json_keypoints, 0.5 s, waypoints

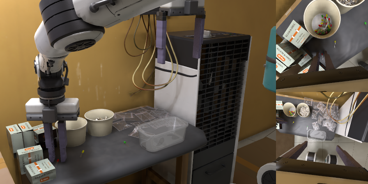R 438 41 272, 0 0 -100, 0 -100 0, 128. L 525 400 14, 0 0 -100, -55 -84 0, 20. Camera -177 616 441, 78 -54 -32, -57 -82 1
{"right": {"points": [438.3, 41.1, 391.5, 438.4, 115.2, 271.5, 438.3, -32.8, 271.5]}, "left": {"points": [525.6, 399.6, 134.2, 514.3, 383.0, 14.2, 536.0, 416.3, 14.2]}}

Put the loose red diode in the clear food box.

{"left": {"points": [525.7, 399.8, 132.0, 514.4, 383.2, 12.1, 536.2, 416.6, 12.0]}}
